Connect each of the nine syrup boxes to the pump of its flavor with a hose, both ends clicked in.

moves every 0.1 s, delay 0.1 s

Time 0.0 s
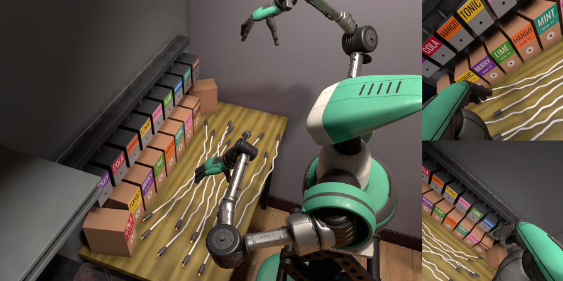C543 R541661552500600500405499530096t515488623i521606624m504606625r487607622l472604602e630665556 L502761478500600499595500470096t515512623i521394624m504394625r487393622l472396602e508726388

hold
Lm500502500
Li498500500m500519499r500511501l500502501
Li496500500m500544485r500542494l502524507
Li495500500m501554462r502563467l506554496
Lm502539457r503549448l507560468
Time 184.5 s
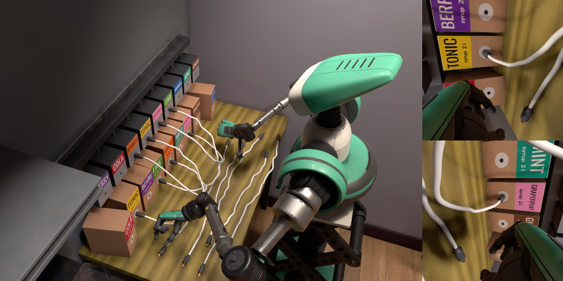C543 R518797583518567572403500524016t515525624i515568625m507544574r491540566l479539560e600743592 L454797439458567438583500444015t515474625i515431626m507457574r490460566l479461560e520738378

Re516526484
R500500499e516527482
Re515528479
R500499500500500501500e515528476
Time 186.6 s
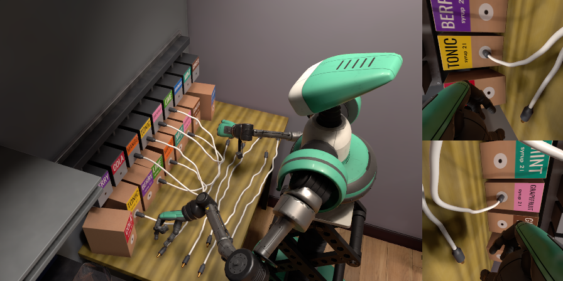C543 R518797583518567572403500524016t515525624i515568625m507544574r491540566l479539560e616776554 L454797439458567438583500444015t515474625i515431626m507457574r490460566l479461560e523742378

L500500499500500500500e520525503
Le522527505
L500499499500499500500e524528508
Le525529511
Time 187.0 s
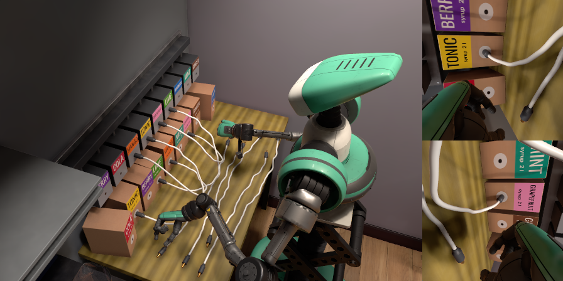C543 R518797583518567572403500524016t515525624i515568625m507544574r491540566l479539560e616776555 L454797439458567439583499444015t515474625i515431626m507457574r490460566l479461560e531752379

Le527530514
Le529531518
L500500499e531530522
Le531528526
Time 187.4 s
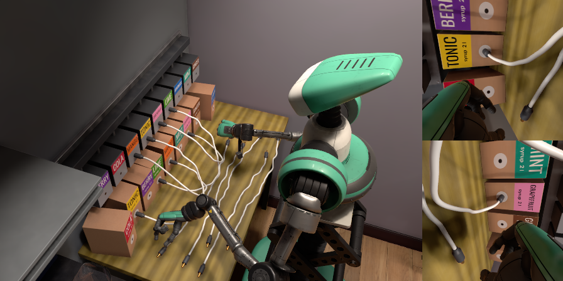C543 R518797583518567572403500524016t515525624i515568625m507544574r491540566l479539560e616777555 L454797439459567439583499444015t515474625i515431626m507457574r490460566l479461560e542764385

L501501499e525521523
Le513511513
hold
hold
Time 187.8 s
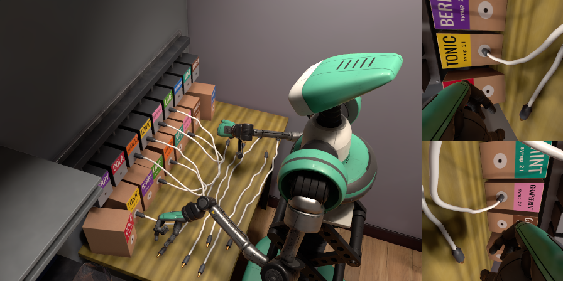C543 R518797583517567572403500524016t515525624i515568625m507544574r491540566l479539560e616776555 L454797439459567439583499444015t515474625i515431626m507457574r490460566l479461560e551772393

hold
R500499499 L500499499
R498500497 L499499496 B500498499
R496500495500499500500 L499499493500499500500 B500496497
R495500493 L499500491 B500494496
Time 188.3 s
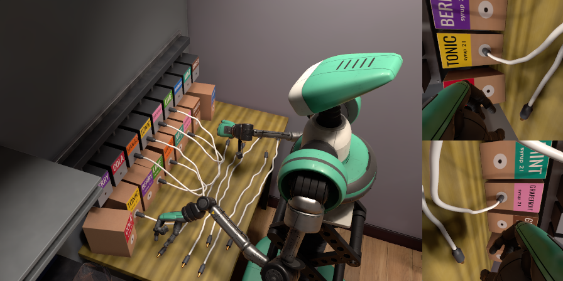C543 R518797583518567572403500524016t515525624i515568625m507544574r491540566l479539560e616777554 L454797438458567439583500444015t515474625i515431626m507457574r490460566l479461560e551772393

R494500491500499500500 L499500490500499500500 B500493495
R492500488500499500500 L499500486500499500500 B500491494
R491500486500498500500 L498499483500498500500 B500490492
R490499485 L498500481500498500500 B500489491
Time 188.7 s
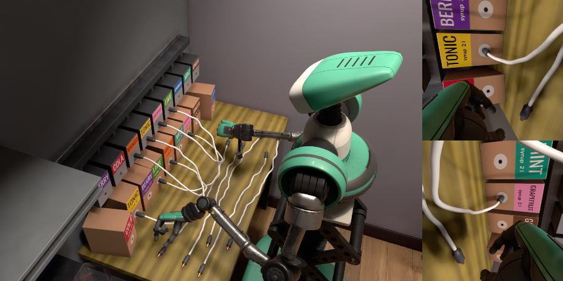C543 R518797583518567572403500524016t515525624i515568625m507544574r491540566l479539560e616777555 L454797438459567439583500444015t515474625i515431626m507457574r490460566l479461560e552771393

R489500483500498500500 L497500479500498500500 B500488491
R487500482500498500500 L497500477500498500500 B499486490
R486500480500498500500 L497499475500498500500 B499485489
R486499479500498501500 L497499474500498500500 B500484488
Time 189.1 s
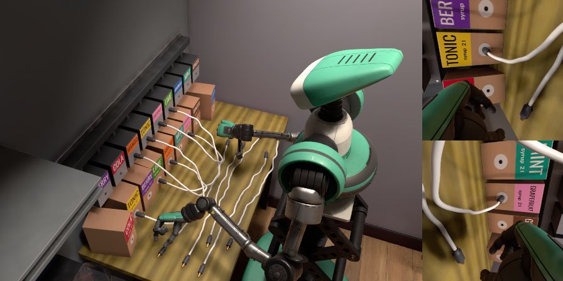C543 R518797583518567573403500523016t515525624i515568625m507544574r491540566l479539560e615779556 L454797438459567439583500444015t515474625i515431626m507457574r490460566l479461560e554769395

R486499478500497500500 L497500472499497500500 B500483488
R484500477500497500500 L496501472499497500500 B500483488
R484500477500497500500 L497500472500497500500 B499483488
R485499476 L497499470500497500500 B500482487
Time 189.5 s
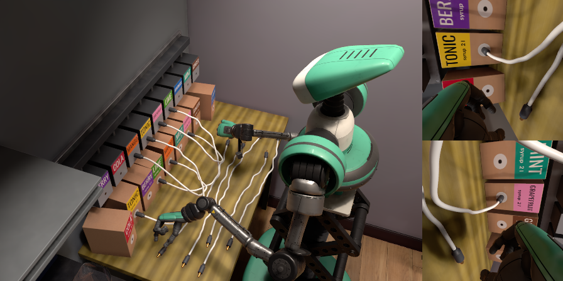C543 R518797583518566573403500524016t515525624i515568625m507544574r491540566l479539560e615780558 L454797438459567438583500444015t515474625i515431626m507457574r490460566l479461560e556766397

R485499476500498500500 L497500470 B499482487
R484500476500497500500 L497500471500498500500 B500482487
R484500477500497500500 L497500472500497500500 B500483488
R485500477500497500500 L496499471500497500500 B500483488
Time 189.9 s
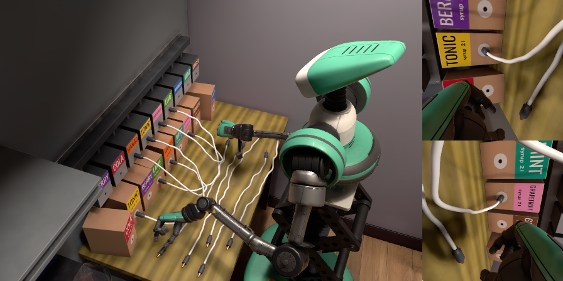C543 R518797583518566573403500524016t515525624i515568625m507544574r491540566l479539560e614780559 L454797438458567439583500444015t515474625i515431626m507457574r490460566l479461560e559762400

R485500478 L496500473499498500500 B499484488
R486499479499498500500 L497500474500498500500 B499484488
R487499480500498501500 L498500475500498500500e504491491 B500485489
R488500482500497501500 L498499477500498500500e503491491 B500486490
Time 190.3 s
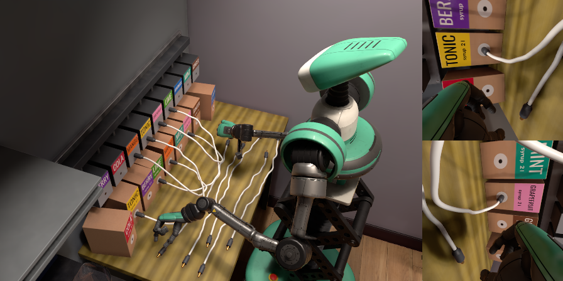C543 R518797583518567572403500524016t515525624i515568625m507544574r491540566l479539560e614780560 L454797438458567439583500444015t515474625i515431626m507457574r490460566l479461560e561759403

R488500484 L497499480499498500500 B500487491
R490500486500498500500 L497500482500498500500 B500489492
R491499487 L498500484500498500500 B500490493
R493500488500499500500 L498500485 B500492494
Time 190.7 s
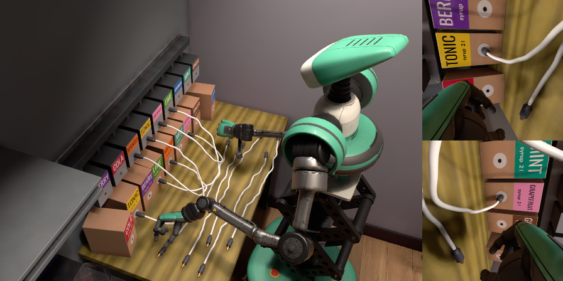C543 R518797583517567573403500524016t515525624i515568625m507544574r491540566l479539560e614779562 L454797439458567439583500444015t515474625i515431626m507457574r490460566l479461560e563756406

R494499490 L499501488500499500500 B500493495
R496500493500499500500 L499499492 B500495496
R497500496 L500500495 B500496497
R498500498 L500500497
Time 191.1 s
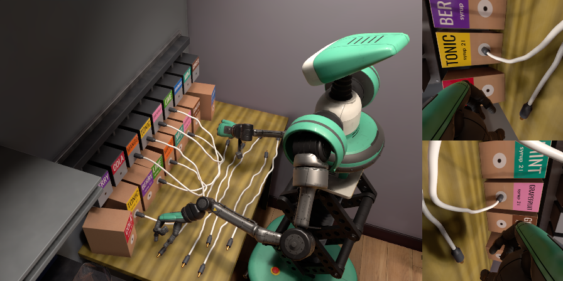C543 R518797583518566573403500524016t515525624i515568625m507544574r491540566l479539560e614778562 L454797439458567439583500444015t515474625i515431626m507457574r490460566l479461560e564755408

hold
hold
hold
hold
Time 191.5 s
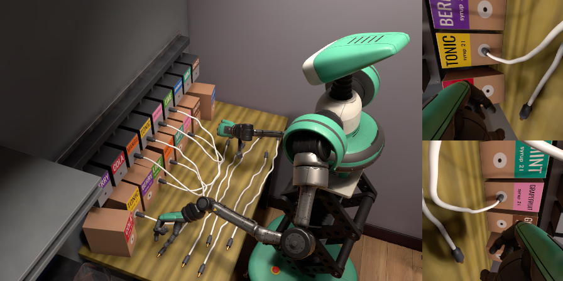C543 R518797583518566573403500524016t515525624i515568625m507544574r491540566l479539560e614778563 L454797439458567439582500443015t515474625i515431626m507457574r490460566l479461560e564755409

hold
R501510503e501500508 L500509501
R501520505499499500500e503499515 L499520502
R501530506e505500514 L499529502
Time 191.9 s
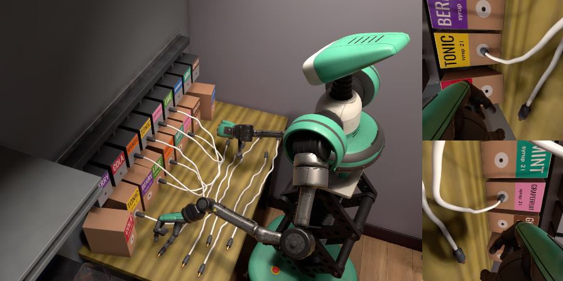C543 R519800584518566573403500524016t515525624i515568625m507544574r491540566l479539560e614778563 L454800439458567439583500444015t515474625i515431626m507457574r490460566l479461560e564755409

R500533506 L499531502
R501531503 L500529501
R500523501500499500500 L500522501
R500512500 L500511500
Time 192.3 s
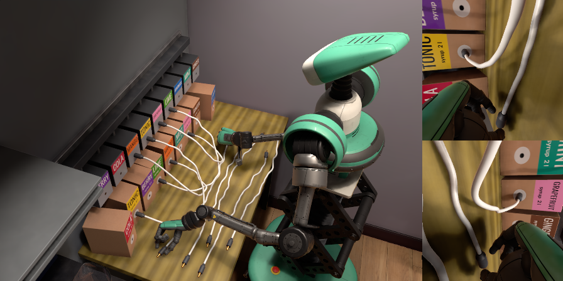C543 R519812585517567572403500523016t515525624i515568625m507544574r491540566l479539560e616778567 L453811439458567439583500444015t515474625i515431626m507457574r490460566l479461560e565760413

R500504500
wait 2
Li500501500
R500500500t500503500i500497500 Lt500497500i500503500
R500501500t500505500i500495500 L501501500t500495500i500506500
R501502499t500505500i500495500 L501502500t501495500
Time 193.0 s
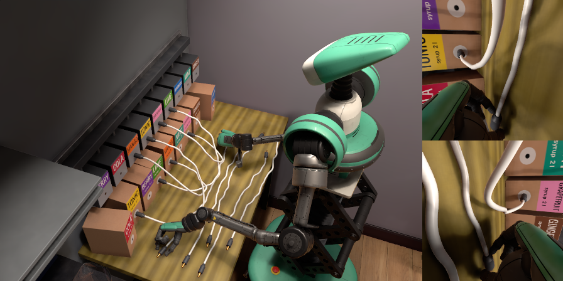C543 R518814585516567572402500522015t515526624i515568625m507544574r491540566l479539560e616778567 L453813439458567439583500444015t515474625i515432626m507457574r490460566l479461560e565761414

Rt501505500i501494500 Lt501495500i501506500
Rt501505500i501493500 L501502499500500500500t500495500i501507500
R500502500t501505500i501492500 Lt500495500i501508500
Rt500505500i501492499 Lt500495500i501508499
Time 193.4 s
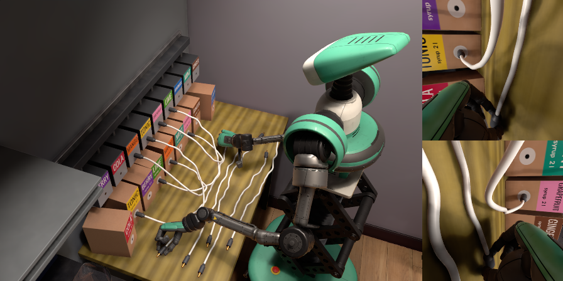C543 R519814585516567573402500522008t515531625i515564626m507544574r491540566l479539560e616778567 L453813439458567439582500443007t515468625i515436626m507457574r490460566l479461560e565761414

Rt500502499i501494498 Lt501492497i502513496
Rt502517494i504479492m500500498r499500498l500500499 Lt503477491i505527489m500500497r500500497l500500498
Rt504530486i507467484m500500497r500500497l500500497 Lt504467484i507536482l501500497
R502501499t506539479i509459476m500500497r500500497 L502501499t505466483i508536480m500500497r500500497
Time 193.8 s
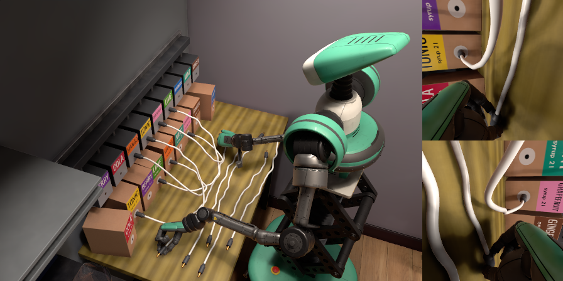C543 R518814585516567573402499522004t515534624i515562626m507544574r490540566l479539559e616778567 L453813439457567439582501443003t515466624i515439626m507457574r490460565l479461559e565761414

R509492496i509458475m500500497r500500497l501500497 L508493496t505465482i508538479m500500497r500500497l501499497
R516483492t505538479m500500497r500500497 L516484493m500500497r500500497
R522479490t505535482i509460477m500500497r500500497l501501498 L523479490t504468484i507535481m500500497r500500497l500500498
R525483489t505535481i509459476m500500497r500500497l500500498 L527482489t503475489i505528487m500500497r500500497l500500498
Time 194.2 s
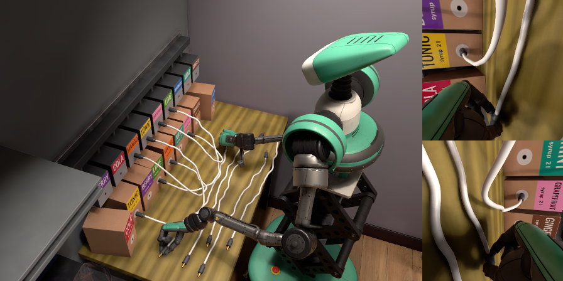C543 R521811584516567572402500522002t515536624i515561626m507544570r490540562l479539556e619779567 L456811438458567439583500444002t515465624i515439626m507456569r490460561l479460555e568759412

R522486491t505537480i509458475m500500497l500500498 L530486488499500499500t503479491i505525489m500500497l500500498
R515484493500500499500t505536481i509459477m500500497r500501497l500500498e506500509 L532488488498499498500t503475490i504527488m500500497r500499497l500499498
R509473494499500497500t505535481m500500497l500501498e495497514 L538490487497497496500t504471487i506530485m500500497l500499498
R506461495499499495500t505531484i508463480m500500497e488496510 L544491487495496494500t505465483i507535481
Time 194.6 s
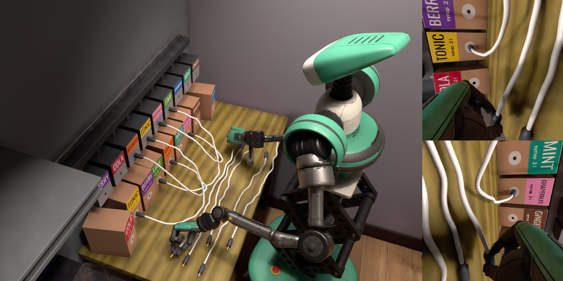C543 R530804580516567572402500522002t515536624i515561626m507544566r491540559l479540553e625780568 L468804434459567438582499443003t515466624i515440626m507456566r491460558l479460553e579754406

R501450496499498494500t505534482i508460478m500501498r499501499l500501499e481495502 L545495490493496491500t505463481i507538479m500499498r499499499l500499499
R497443499499496493500t505531485i508463481m500501498r499501499l500501499e474494500 L542499495492496488500t506461479i508539477
R493440503499494492500t503527488i506468484e468491501 L536503503492496486500r499498499l500499499
R492441507499493491500t502520492i504474489r500501499l500501499e465488504 L532505511492497485500t506462480
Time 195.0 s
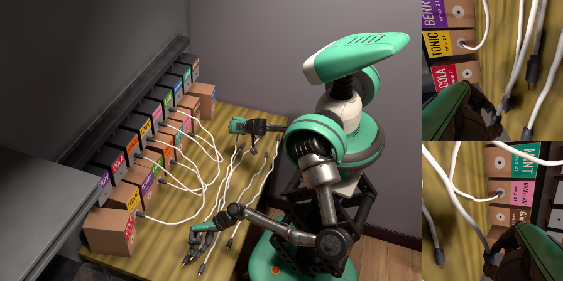C543 R531786578519567572402507519002t515536624i515561626m507545563r490541557l478541551e618778570 L486802430469566431584485448003t515465624i516440626m507455563r490459556l478459551e590748403

R493443512499491491500t502518494i504476491 L530506521491500485500t506463480
R496446517499488490500t502516494i501478491r500502499 L529505531490503484500t506464481i508538478e475506500
R501455523499484491500t503517494i500478491 L527504542490507485500t506465482i508537479e466510503
R506466528500482491500t505523491i505475490 L524502551491511486500
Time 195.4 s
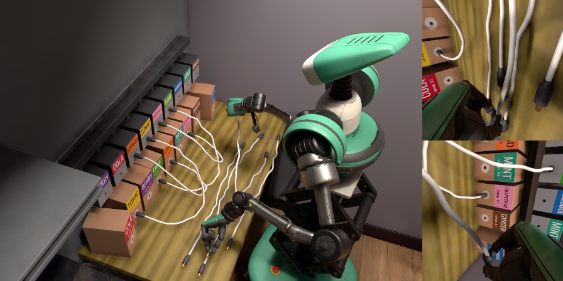C543 R528763583518565573402520506004t514534624i515560626m507545562r490543556l478542551e605773573 L499804436482562423579462451003t515465624i516440626m507455563r490457556l478458551e585749403

R510478530501482492500t505528489i506471487 L521499556492514488500t505465483i507536480
R512486530501482493500t504527489i506472487e512495529 L519496558492516490500
R513494529501483494500t502520493i504479492e519495534 L517494558493517492500
R514498527501483495500t502521492i504477491e523496530 L516493558494518493500t505466484i507535481
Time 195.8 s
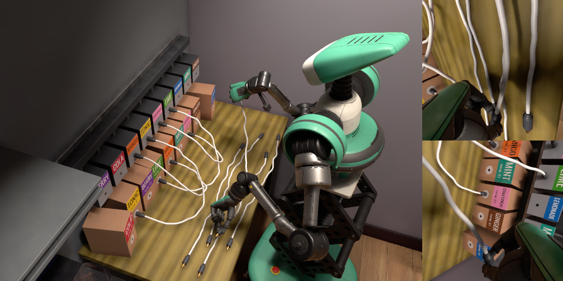C543 R531752594506564577407531482003t516534624i515560626m507545562r490544555l478542550e605770582 L508804457478555419561444445003t515465624i516440626m507455563r490457556l478458551e570756408

R513502524502484495500t502519493i504478492 L514492556495519494500
R512504522502485495500 L514492553495520495500
R510505519502487496500i504478491 L513492549495520496500
R509503517501488496500 L513493546495520497500t504469486i506532484
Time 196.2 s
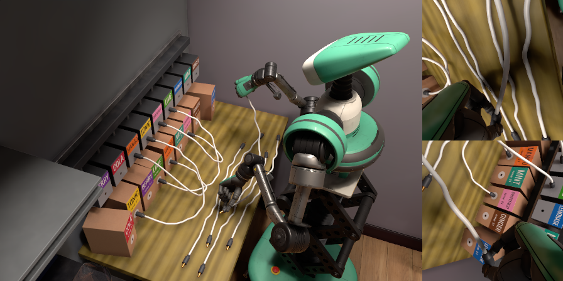C543 R536752604493561579416539462004t516534624i517561626m507545562r490544555l478542550e614769592 L514801479461550423541434437003t515465624i515440626m507455563r490457556l478458551e561766421

R507502514501489496500 L513493543496520498500t504473488i506529486
R505501512502489497500 L513493541496520498500t503480493i504521492m500499499r500499499
R502501509502490497500 L514494537496520498500t502484495i503517494
R501500506502491497500 L513495534496520499500i502518493
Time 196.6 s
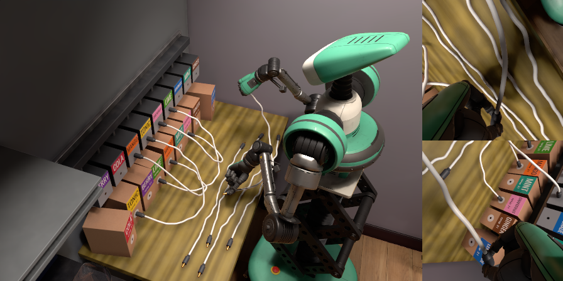C543 R538754610483560578425544450004t516534624i518560626m507545562r490544555l478542550e621769596 L518798497442546433520428433003t516466624i516440626m507455562r490457555l478458551e556772434

R499499504502493497500 L513495532496520499500t502481493i501521492
R498499502503493497500 L513495531497520499500i503519492m500501501r500500501
R496499500503493497500 L513495530497520500500t502480493i504520492
R494500499503494497500 L511495529497521500500
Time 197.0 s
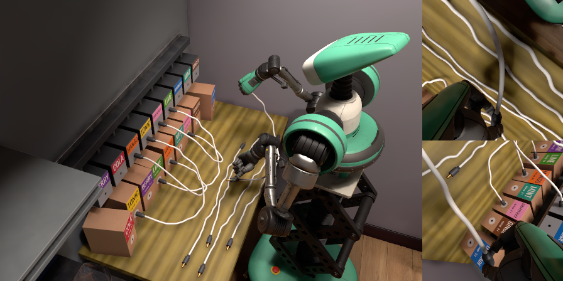C543 R538753612477559578433548444004t516534624i518560626m507545562r490544555l478542550e622767599 L523796511426543448501424435004t516466624i515440626m507455562r490457555l478458550e553774442

R493501498503494496500 L509494529497520500500
R491503498503494496500 L508492531497520500500t502478491i502523490
R489506498504493496500t503520493 L505488534497520501500t502480493i502521492
R488511499504492496500 L501483538497520501500t502478492i502523491
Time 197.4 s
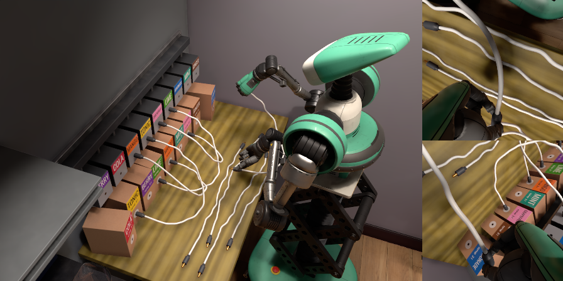C543 R535754612473556578441554440004t516534624i518560626m507545562r490544555l478542550e620766600 L526794524414541469483421441004t516466624i517440626m507455563r490457556l478458550e550775449

R487517500505490496500 L494478541498518501500i502523490
R487522503505490496500 L487472544498515501500
R488526506505489496500 L480469545498510501500t503474490i504527488
R489528509505489496500e509502501 L476467543t504470487i503531485
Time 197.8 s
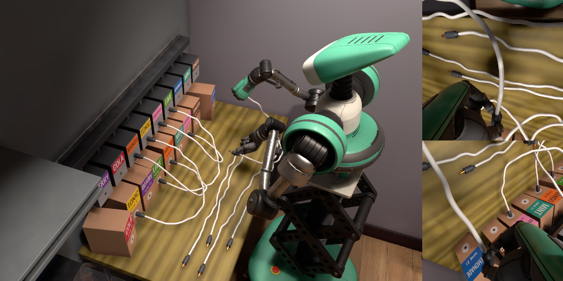C543 R529760612466553578452562438004t516534624i518560626m507545562r490544555l478542550e621765601 L524785541408539490471419450003t516466624i518440626m507455563r490457556l478458550e544774462

R491529511505489497500t504524491i502474489 L473467541499501500500t505467484i505534482
R491529512505490497500t504523491i502475489 L472466540t505463481i507537479
R492529513505490497500t504524491 L470466538500498500500t506460478i509540476
R492529515505490498500t504528488i504471486 L468466537500496500500
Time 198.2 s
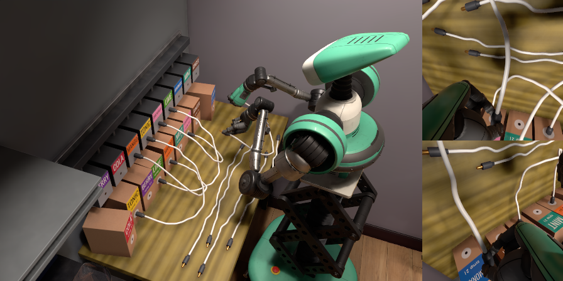C543 R525771616458549576464568436004t517534624i518560626m507545562r490544555l478542550e625765602 L514772559408538493470417452003t517465624i515440626m507455563r490457556l478458550e538768481

R493529515505490498500t504532485i505467483 L466466537500495501500t505461478
R493528516504490498500t504535482i507464480 L466467537500495501500t504462479e487464540
R491527516504490499500t503538479i509461477 L464468536500494501500e480454534
R490526516504491499500t502539478i509460475 L463469535500494500500t504464481i509540477e477445530
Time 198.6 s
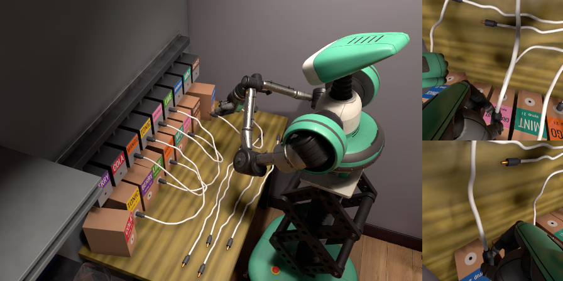C543 R521783622449545573476574437003t519535624i515560626m507545562r490544555l478542550e628765604 L500758574408538486473417451002t517464624i515439626m507455563r490457556l478458550e534756499

R489524515504492499500i509459475 L461471533500494500500e479441526
R487521514504492499500t501538479 L461474530500494500500e486441524
R486515512t501536480 L464481524501495500500t503465482i508539478e493449519
R487510508501496500500t500536481i509459476 L471489517e497461513
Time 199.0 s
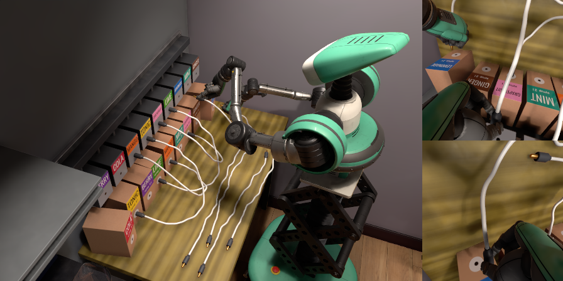C543 R516793629441542569484578439002t520536623i515561626m507545562r490544555l478542550e627764605 L485747587410537477478417449002t517464624i515439626m507455563r490457556l478458550e526733511

R491504504 L483496508501499500500e499479506
Rt498529486i507465482 L493499502
Rt497521491i505472488m500500499r500500499l500500499 L499500500t502469485i507536481
Rt496515495i504479492 Lt501476490i505529487m500499499r500500499
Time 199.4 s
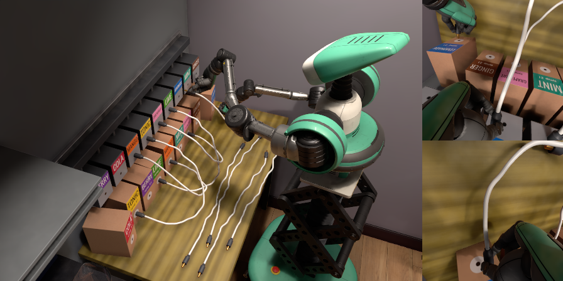C543 R512796631439541567487578439002t519536624i515561626m507545562r490544555l478542550e624763604 L477743591411538475480417448002t517464624i516439626m507455563r490457556l478458550e526723514

Lt500484494i504521492
Rm500500501l500500501 Lt500485495i503520493
Rt501519493i502479491r500500501 Lt500484494
Lt501482494i502521492
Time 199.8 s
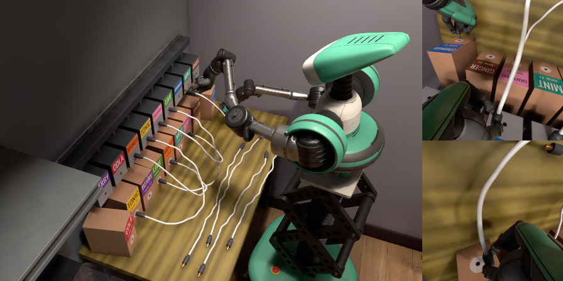C543 R512796631439541567486578439004t515533624i517560626m507545561r490543555l478542550e624763605 L477744591411538475480417448004t516466624i518439626m507454562r490457555l478458550e526723514

Lt501481493i503522491
Lm500501501
Lt502481493
hold
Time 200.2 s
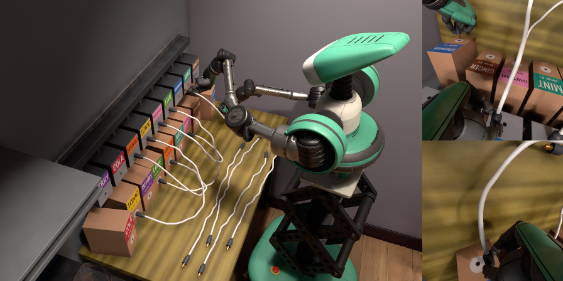C543 R512796631439541567486578439004t515534624i515560626m507545562r490543556l478542551e624763605 L477744591411538475480417448004t515466624i515439626m507455562r490457555l478458550e526723514

hold
hold
hold
hold
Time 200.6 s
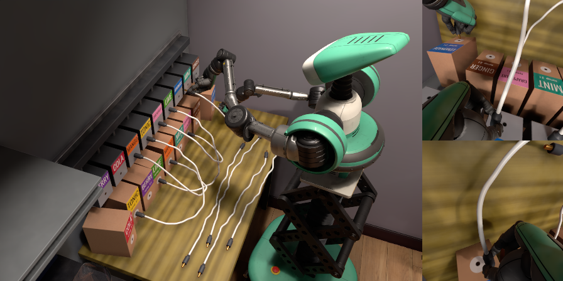C543 R512796631439541567486578439004t515534624i515560626m507545562r490543556l478542551e624763605 L477744591411538475480417448003t516466624i515439626m507455563r490457555l478458550e526723514

hold
Rt503520493i504479492l501500500
hold
hold
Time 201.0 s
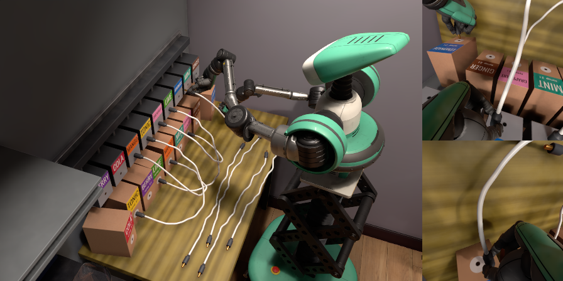C543 R512796631439541567486578439004t515534624i516560626m507545562r490543556l478542551e624763605 L477744591411538475480417448003t516466624i515439626m507455563r490457555l478458550e526723514

hold
hold
hold
R500505507 L496505496e495500494
R500510514 L491510491e490500489
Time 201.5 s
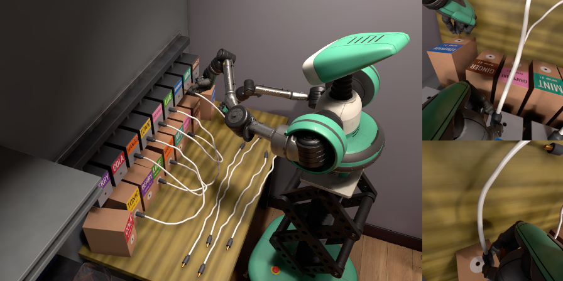C543 R512796631439541567486578439004t515534624i518560626m507545562r490543556l478542551e624763605 L477744591411538475480417448003t516466624i515439626m507455563r490457555l478458550e526723514

R499513515 L489513489499500499500e488499487
R498512511 L491512492e491498489
R497509507 L493508496e495499494
R496503504501500500500 L494503499e499498498
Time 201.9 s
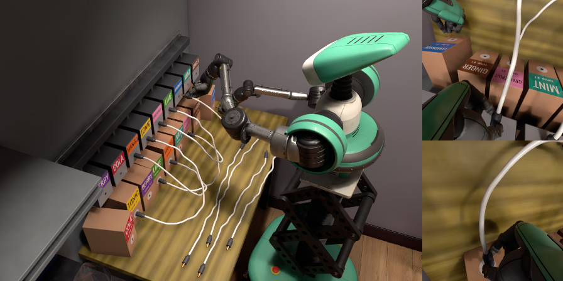C543 R512801636439542567487578439004t515534624i518560626m507545562r490543556l478542551e624763605 L474748588411538475479417449003t516466624i515439626m507455563r490457555l478458550e522723510

R496502501 L496502501
R496502501 L496502501t500481493
R496503501t504520493 L496503501
R495502500 L496502502
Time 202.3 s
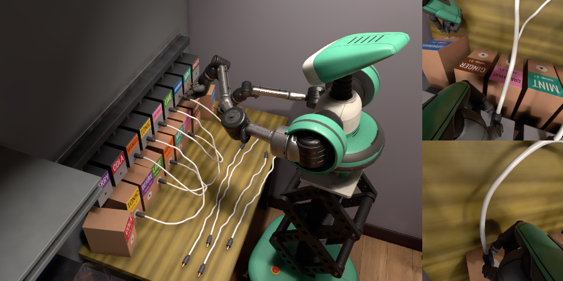C543 R510802637439541568487579440004t515534624i518560626m507545562r490543556l478542551e622763604 L471750588411538475479417449003t516466624i515439626m507455563r490457555l478458550e522722510

R495501500 L496500502500501499500e499493501
R495499500500501501500 L496498501500501498500e498490501
R496499500500502501500 L495497501499501497500t501477491i505526489e500489503
R496499500500502501500 L495497502499500497500t502473489i506530486e502490505
